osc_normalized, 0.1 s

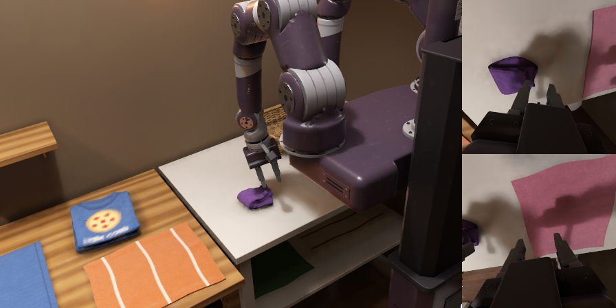R 344 -83 105, 0 0 -100, -1 -100 0, 60. L 353 114 70, -6 -19 -98, -34 -92 20, 36. Base. Camera -541 664 806, 77 -37 -52, -49 -87 -10

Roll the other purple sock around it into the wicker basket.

[0.000, 0.015, 0.001, 0.000, 0.001, 0.021, -0.28, 0.012, 0.073, 0.051, 0.005, -0.011, -0.063, 0.23, 0.000, 0.000, 0.000]
